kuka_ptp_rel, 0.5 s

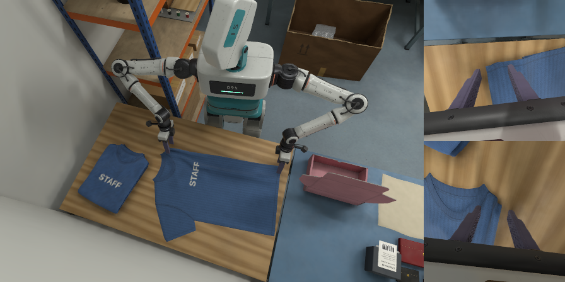R joints 48 90 -85 138 -134 59 -25, 304 -341 41, 26 -1 -97, -96 5 -26, 58. L joints 88 73 -123 134 -131 61 -19, 345 286 41, 25 -1 -97, 97 -5 25, 59. Torso joints 388. Base. Camera 835 65 1397, -40 -11 -91, -14 99 -6

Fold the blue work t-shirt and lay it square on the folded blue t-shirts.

R: PTP_REL {A1 5.28, A2 -0.61, A3 6.54, A4 -1.11, A5 11.43, A6 5.93, A7 -5.94}
R: GRIP(63.8)
L: PTP_REL {A1 5.38, A2 -0.85, A3 5.03, A4 -1.76, A5 10.80, A6 3.84, A7 -5.58}
L: GRIP(64.4)
